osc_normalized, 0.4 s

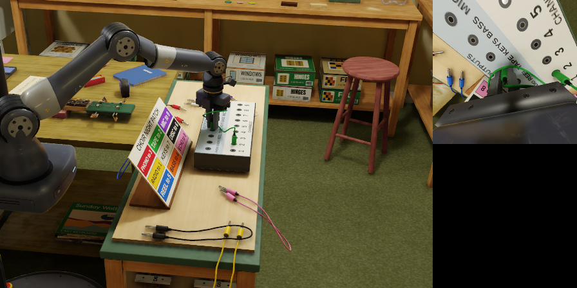R 573 374 98, 1 0 -100, 90 -43 1, 14. Base. Camera 772 -1329 998, -9 86 -49, 99 12 2

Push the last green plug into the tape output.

[-0.002, 0.004, -0.004, 0.000, 0.000, 0.000, 1.00, 0.000, 0.000, 0.000]
